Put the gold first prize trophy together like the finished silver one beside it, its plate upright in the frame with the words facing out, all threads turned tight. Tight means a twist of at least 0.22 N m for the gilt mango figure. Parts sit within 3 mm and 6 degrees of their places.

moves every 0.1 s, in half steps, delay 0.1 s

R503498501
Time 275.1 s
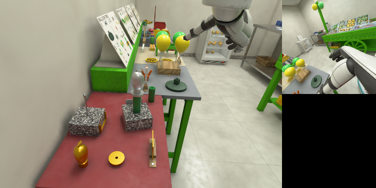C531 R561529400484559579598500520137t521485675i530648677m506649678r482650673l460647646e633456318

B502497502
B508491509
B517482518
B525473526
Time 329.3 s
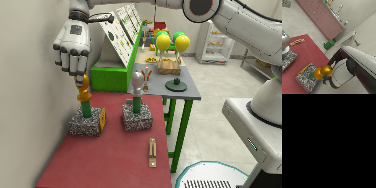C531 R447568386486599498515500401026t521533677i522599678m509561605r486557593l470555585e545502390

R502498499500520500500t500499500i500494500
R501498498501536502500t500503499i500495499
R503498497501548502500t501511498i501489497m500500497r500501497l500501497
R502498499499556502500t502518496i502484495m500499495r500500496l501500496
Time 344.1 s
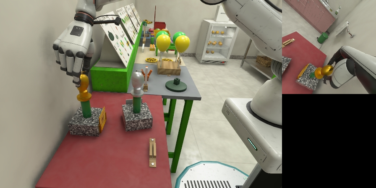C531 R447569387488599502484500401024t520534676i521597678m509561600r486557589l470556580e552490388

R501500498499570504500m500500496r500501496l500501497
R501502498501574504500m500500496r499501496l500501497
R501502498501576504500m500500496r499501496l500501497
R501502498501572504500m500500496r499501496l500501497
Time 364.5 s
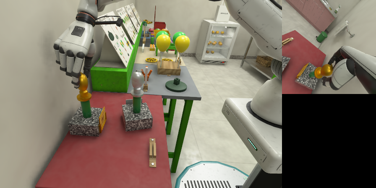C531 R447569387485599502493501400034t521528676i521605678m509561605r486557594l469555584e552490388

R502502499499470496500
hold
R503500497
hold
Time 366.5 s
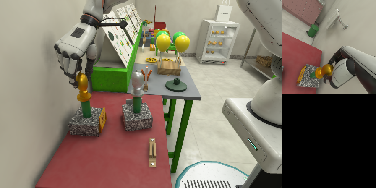C531 R447570387489599506455500411023t521537676i522599677m509561599r486557589l470556580e560479385

R501498498501574504500m500500496r499501496l500501497
R500498500501562504500m500500496r500501496l500501497
R500498500501556504500
R500498500502550501500m500501497r500501497l500501497
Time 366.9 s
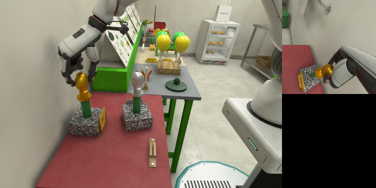C531 R447570386494599511415500447022t522537676i521599678m509561593r486557583l470558575e571469378

R500498500502542501500
R500498500502540501500m500502498r499502498
R500498500502538501500
R500498500502538501500
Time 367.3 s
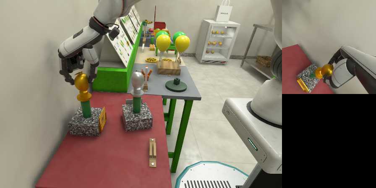C531 R447570387498599513402501480023t522537676i521599678m509563590r486559580l469559573e574466374

R500498500501538502500r500502499
R500498500501536502500
R500498500502540499500
R500498500502544499500
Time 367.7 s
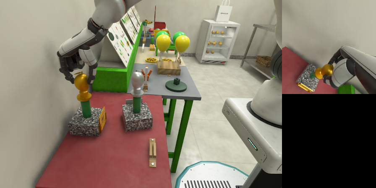C531 R447570387501599512400500508024t521537676i521599678m509564589r486561580l469559572e575465371

R500498500502548499500
R501498502502558499500
R499498502502574499500
R499498504502586499500
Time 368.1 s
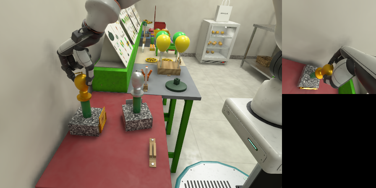C531 R447570387506599511410501544024t521537676i521599678m509564589r486561579l469559572e572467367

R499498504503586497500
R499498504503578497500
R501498502501548498500
hold
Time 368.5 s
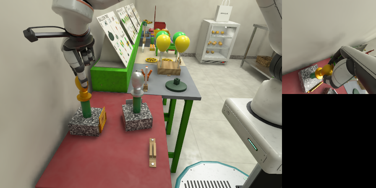C531 R446570387511599506453500588024t521536676i521598678m509564589r486561579l469559572e560477362

R502498501501502498500
hold
Rt502514498i502489498
R502494501t501505499i501496499
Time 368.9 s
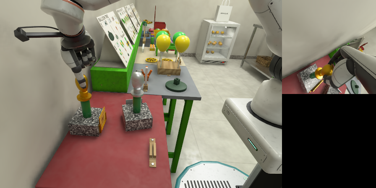C531 R446570387513599505460500592024t521536676i521599678m509564589r486561579l469559572e557480362

R502492501500498500500t500499500i500501500
R502494501500494500500t500499500
R504494501500486500500t500498500i500501500
R504496499500460500500t500498500i500502500
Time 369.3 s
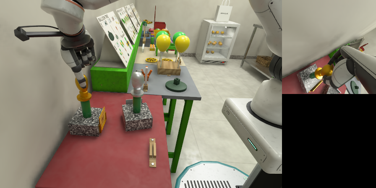C531 R446569387513599506458500591027t521534676i522600678m509564589r486561579l469559572e558479362

R504498499501432502500t500496500i500504500
R506498498501422502500
R506498498499424502500i500501500
R504498499499426502500t500499500m500499502r500499502l500499502
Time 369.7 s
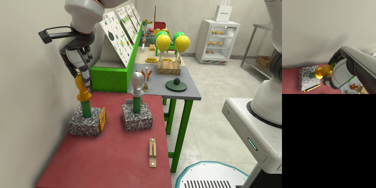C531 R447569387510599511424500565033t521530676i522604678m509564589r486561579l469559572e567470364

R504496499499438502500t500499500m500499508r500500505l500498505
R504496501499448502500t500498500i500501500m500498510r500498505l500498504
R504498501497456503500m500499510r500497509l501498507
R504498501496460501500m500500507r500498507l501499506
